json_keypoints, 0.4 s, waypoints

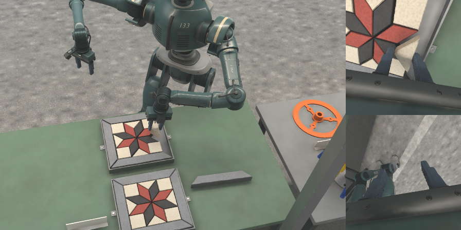R 331 -360 152, 0 1 -100, -10 -100 -1, 70. L 443 100 94, 11 -12 -99, -65 74 -16, 39. Base. Camera 1519 650 1584, -60 -26 -76, -46 89 6
{"right": {"points": [331.3, -360.6, 271.9, 335.3, -315.1, 152.2, 326.4, -404.4, 151.6]}, "left": {"points": [429.5, 113.4, 212.3, 423.2, 121.6, 89.1, 462.0, 77.5, 98.5]}, "base": [0.0, 0.0, 0.000]}

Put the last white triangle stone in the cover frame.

{"right": {"points": [331.3, -360.5, 271.8, 335.3, -315.1, 152.1, 326.3, -404.3, 151.5]}, "left": {"points": [430.0, 113.0, 189.5, 427.5, 116.8, 67.3, 458.7, 81.4, 74.9]}, "base": [0.1, -0.1, 0.000]}
